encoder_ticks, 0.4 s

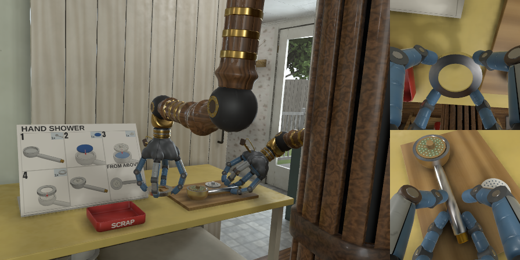R joints -25 5 23 68 51 -72 37, 574 6 46, 10 76 -64, 64 -55 -54, 40, tips 0 -30 179, 30 0 179, 0 30 179, -30 0 179. L joints -1 -3 9 95 1 -92 146, 506 308 68, 0 -1 -100, 90 -43 0, 86, tips 0 53 178, 52 0 178, 0 -53 178, -54 0 178. Torso joints 654. Camera -520 546 416, 94 -32 -13, -32 -95 6
1769,2109,2314,2822,2623,1231,2474,40,0,-30,179,30,0,179,0,30,179,-30,0,179,2041,2011,2152,3126,2057,1005,3712,86,0,53,178,52,0,178,0,-53,178,-54,0,178,654

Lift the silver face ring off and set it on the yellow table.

1769,2109,2314,2821,2624,1233,2474,38,0,-30,179,30,0,179,-5,28,178,-27,3,178,2048,2018,2157,3045,2050,1081,3700,71,0,42,175,39,1,175,-1,-38,174,-38,1,174,654
